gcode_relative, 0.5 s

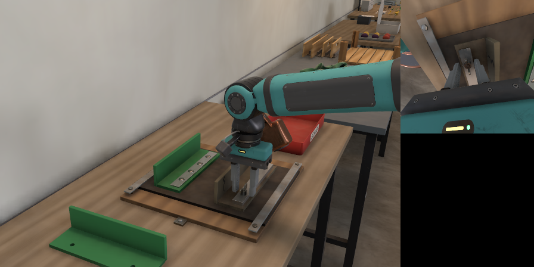R 541 -61 894, 0 0 -100, 99 10 -1, 32. Camera 149 714 1402, 51 -76 -39, -83 -56 1

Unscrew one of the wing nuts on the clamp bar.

G91 G1 X0.2 Y-0.1 Z-0.2 A0.1 B-0.5 C0.0 S0.3
